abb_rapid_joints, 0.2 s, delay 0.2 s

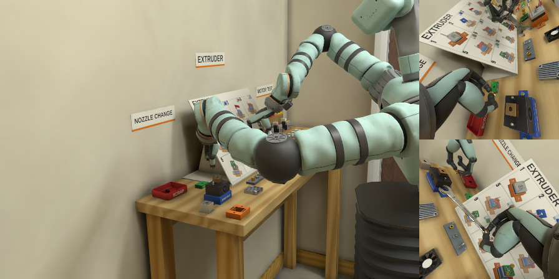R joints 138 66 -122 127 83 -59 108, 502 -137 123, -1 0 -100, 99 10 -1, 0, tips 15 29 91, 15 49 92, 5 29 64. L joints 81 46 -52 85 107 -73 7, 603 52 88, 2 -4 -100, -42 91 -5, 0, tips 14 -30 90, 15 -47 92, 5 -32 59. Torso joints 164. Base. Camera 295 1050 404, 29 -93 -22, -96 -29 -4
T_ROB_R: MoveAbsJ [138.1,65.8,-121.8,127.0,82.7,-58.7,108.5], vmax, fine, tool0;
T_ROB_R: g_MoveTo 0.0;
T_ROB_R: Set_thumb [15.2,28.6,91.0];
T_ROB_R: Set_index [15.4,48.9,92.1];
T_ROB_R: Set_middle [4.6,28.9,64.0];
T_ROB_L: MoveAbsJ [81.5,45.5,-51.7,85.2,107.1,-73.3,6.8], vmax, fine, tool0;
T_ROB_L: g_MoveTo 0.0;
T_ROB_L: Set_thumb [14.4,-30.3,89.9];
T_ROB_L: Set_index [15.5,-47.4,91.8];
T_ROB_L: Set_middle [4.8,-31.9,59.4];
Set_torso [164.2];
Set_base [0.0,0.0,0.0];

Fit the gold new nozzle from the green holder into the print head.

T_ROB_R: MoveAbsJ [138.1,65.8,-121.8,127.0,82.7,-58.7,108.4], vmax, fine, tool0;
T_ROB_R: Set_thumb [18.7,54.6,70.1];
T_ROB_R: Set_index [21.5,24.7,70.3];
T_ROB_R: Set_middle [4.6,28.9,64.2];
T_ROB_L: MoveAbsJ [77.4,48.8,-48.9,87.3,116.0,-77.5,-5.3], vmax, fine, tool0;
T_ROB_L: Set_thumb [15.7,-39.4,85.3];
T_ROB_L: Set_index [17.5,-38.9,86.9];
T_ROB_L: Set_middle [4.7,-31.9,59.6];
Set_base [0.1,0.0,0.0];
